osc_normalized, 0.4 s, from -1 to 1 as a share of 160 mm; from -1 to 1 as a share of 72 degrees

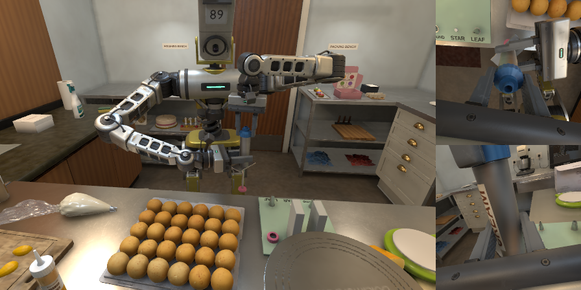R 369 91 189, -8 100 0, 100 8 0, 33. L 370 80 277, 0 0 -100, -33 -94 0, 38. Base. Camera 1041 -57 560, -90 6 -44, 7 100 0

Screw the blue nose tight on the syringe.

[0.000, 0.000, 0.000, 0.000, 0.000, 0.000, 1.00, 0.003, 0.000, -0.002, 0.000, 0.000, -0.181, 0.49, 0.000, 0.000, 0.000]
